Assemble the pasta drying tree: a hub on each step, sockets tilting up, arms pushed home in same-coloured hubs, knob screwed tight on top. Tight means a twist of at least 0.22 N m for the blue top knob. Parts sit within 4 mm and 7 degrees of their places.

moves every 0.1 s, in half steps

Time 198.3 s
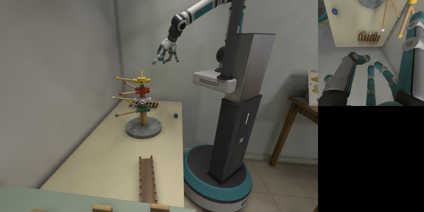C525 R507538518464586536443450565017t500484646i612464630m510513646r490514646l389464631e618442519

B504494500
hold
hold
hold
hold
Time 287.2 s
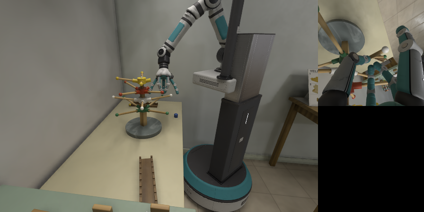C525 R508582481499587451497451413012t500485645i591471644m508512645r492511645l410470645e577452517

R506472541513502502500i515495490m503503501r497504501l485495491
R491482557523504502500t500497501i512496491m502502501l487496491
R476488571528506504500i510497492l489497491
R468496581530510503500
R462506587531516500500t500501500i506498495m499499500r501499500l496499496
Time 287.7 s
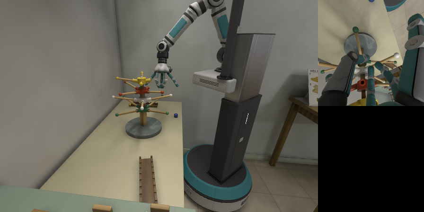C525 R503578500495596472492472404021t500481646i610465632m511515647r489515646l392465633e582449520

R456522593529530498500t500502499i503499498m499498499r501498499
R451534599527542498500t500509496i499500501m495493496r505493496l498499498
R447548601521554496500t500500501i501500500m500499500r500501500l496498496
R444558600518564496500t500505498i498500502m497496498r503496498l497499497
R443568599515570498500t500496502i502499498m502503502r498503502l495499496
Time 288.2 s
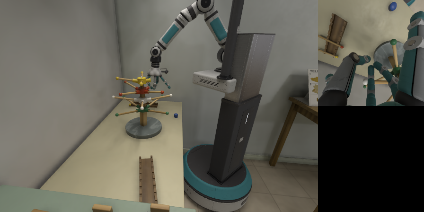C525 R489590527492600495448492415012t500486645i612464630m508511645r492512645l391465633e569456524

R442570597513572502500t500502499i500499500m499499500r500499500l496499497
R444572596512572504500t500497502i501500499m502503502r498502502
R443574594510572505500l497499497
R442576592510572508500
R443576590511572510500
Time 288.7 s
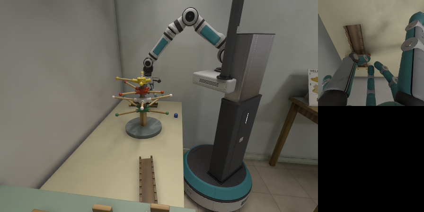C525 R473610553490599510407494464017t500484646i611464631m510513647r490513646l387464629e551473532

R447572582509566511500i502499498
R452568574509558511500
R460556560506548510500
R469544545505538509500i501500499
R478530530504524507500
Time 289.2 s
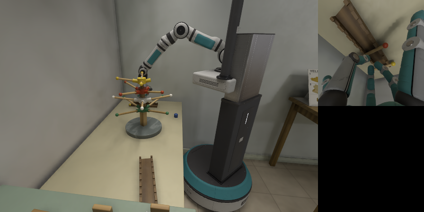C525 R462624569490597520401489505017t500484647i613463629m510513647r490513646l387463629e540492539

R489518516503514505500
R495506508
R501500502501502502500i502499498
hold
hold
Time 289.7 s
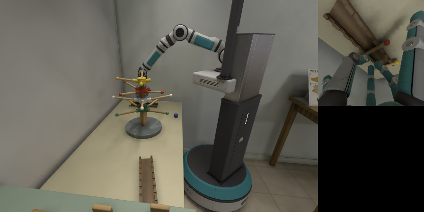C525 R460627571489597522402486512017t500484647i612464630m510513647r490513646l387463629e539495540

Ri500500499
hold
hold
R503506501i501500499
R503514501i501500500
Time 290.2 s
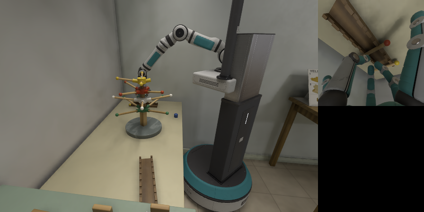C525 R460628571489597522402486511017t500484647i612464629m510513647r490513646l387463629e538495540

R502528499i500500501
R500538500i500500501
R503542501
R503538501
R502526499
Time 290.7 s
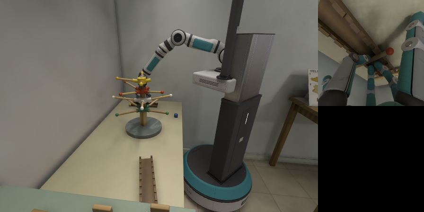C525 R460638571489597522402487511017t500484647i611464631m510513647r490513646l387463629e536503541

R503516498t500502500m499499500r501499500
Rt500505500m497496500r503496500
hold
Rt500505500m497496500r503496500
Rt500501499m499499499r501499499
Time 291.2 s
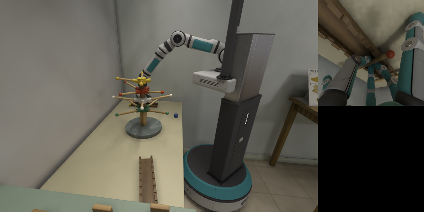C525 R460640571489597522402486511011t500487648i611464631m508511648r492511647l387463629e535504541

Rt500513491i500499500m493490492r507490492l503501503
Rt500525481i497501502m486481484r513481484l506502505
Rt500532474i494502505m483476478r517476478
Ri494502505r516477480l506502505
Rt500529476i494502505m485477480l506502505
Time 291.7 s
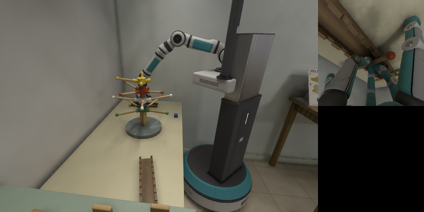C525 R460640571489597522402486511006t500489645i606466635m506510645r494510645l393466635e535504541

R503488501i494502505l506502505
R502478499i494502504r515477480l506502504
R502458499501498502500i494502504l506502504
R504442495503494501500t500529477i497501502l506502504
R510420482511476503500i496501503m485476480l507502504
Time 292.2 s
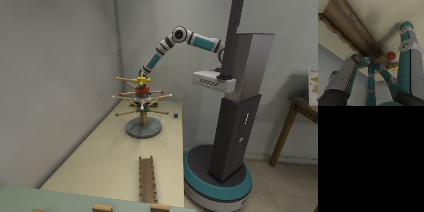C525 R460630571488596523401486507006t500489645i599468641m506510646r494510645l402468641e537498540

R517406466520456502500
R522394456529440501500i498501501
R524388452535434500500i502499498r514476480l504501502
R525384449540432496500
R525384449543434494500
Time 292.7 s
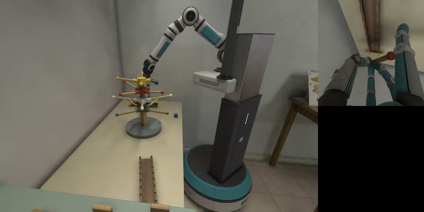C525 R465601559470587539414493449006t500489645i594469643m506510646r494510645l409470644e551473529

R527384448548436494500
R527386448551438492500i505499497m486476480l502501501
R528386447554440492500
R530390446557444493500
R534394444560446494500
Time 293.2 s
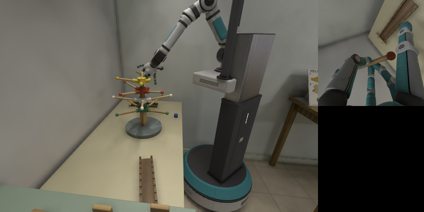C525 R472570545448566554455533417006t500489645i599468641m506510646r494510645l410471645e571455518

R538398444562450497500
R542408443563456503500
R547420443564460508500
R546444446560464505500
R546468448555470501500m487475479r514476480
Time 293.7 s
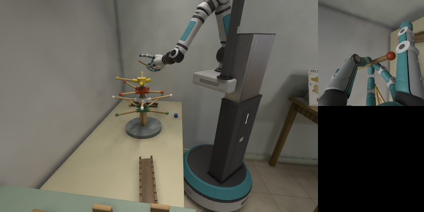C525 R482550531426535558482572433006t500489645i599468641m506510646r494510645l411471645e588447512

R543494452551476495500
R543514452546480488500
R543534452541482479500
R544548449540484473500
R546562448541482468500
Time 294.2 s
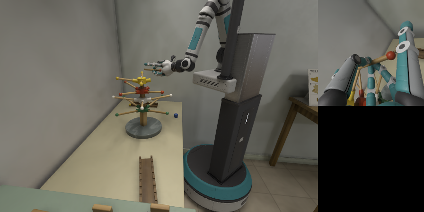C525 R494556515418523553508595471006t500489645i599468641m506510646r494510645l411471645e585450504

R546570448539482464500
R540564454532484468500
R530552461525486475500
R512536467516490483500r513476480
R497522472508494490500
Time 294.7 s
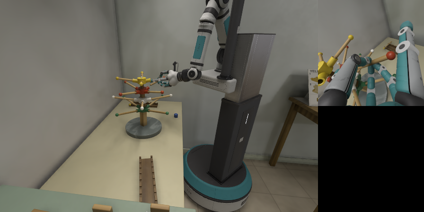C525 R501571503418529549532595498006t500489645i599468641m506510646r494510645l411471645e579455493

R489510479
R490504487
R494500494
R499500498
hold
hold
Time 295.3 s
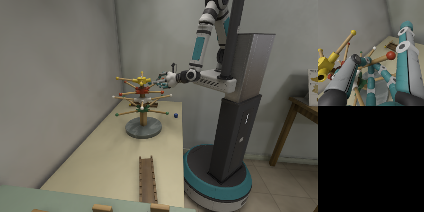C525 R499572501418529549533594498006t500489645i599468641m506510646r494510645l411471645e577457490

hold
Rt500529477m488475479r512475480
hold
R500498504
hold
R502500503
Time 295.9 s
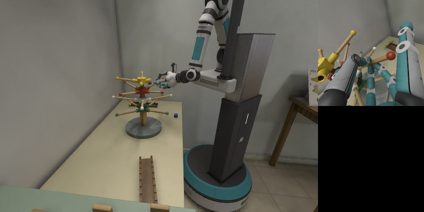C525 R499572501418529549533594498006t500489645i599468641m506509645r493509645l411471645e577457491

hold
hold
R498500501498494501500
R496502500497488499500
R496502498497490499500
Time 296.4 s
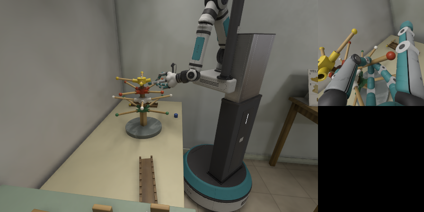C525 R498572501416530545533594499006t500489645i599468641m506509645r493509645l411471645e577457492

R496500498
R497500495
R497500495
R497502495
R495502496
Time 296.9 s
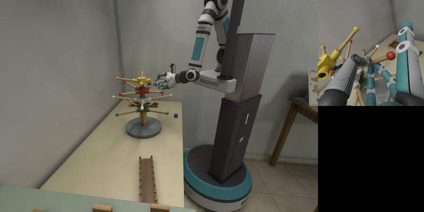C525 R497573499415530543533594499006t500489645i599468641m506509645r493509645l411471645e577457491

R494502494
R493502493
R493502493
hold
R499500498
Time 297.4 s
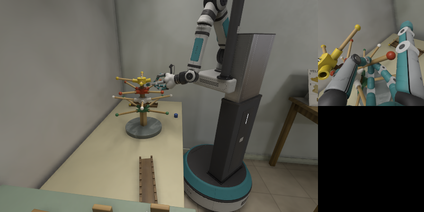C525 R495574497415530543533594499006t500489645i599468641m506509645r494509645l411471645e576458490

Rm489474480r511475481
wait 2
R494502494
R490504487
R488504484
R489502486
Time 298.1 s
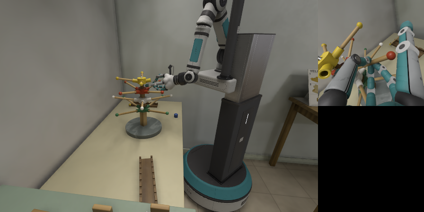C525 R494575495415530543533594499006t500489645i599468641m507509645r494509645l411471645e574460489

R492502491
hold
R499498498
R501498502
R504498507
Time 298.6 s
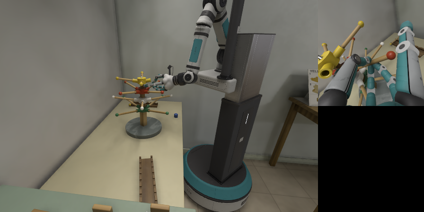C525 R493575494415530543533594499006t500489645i599468641m507509646r494509645l411471645e574460488

R507496507
hold
hold
hold
R503498505t500516489m494486491r506487491
R503498505498502501500t500501500m500499500r500499500
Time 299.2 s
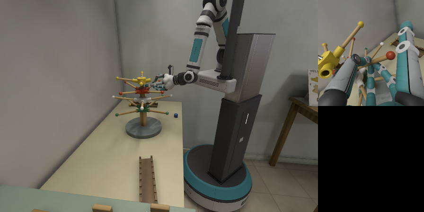C525 R493575495415530543533594499007t500488646i599468641m507509646r493509645l411471645e575460489

Rt500499500m500501500r500501500
R503498505500500500500m501501500r500501500
R503500505t500500499r500500499
Rt500500499m501500499r500500499
R504500502t500499499m502501499r499501499
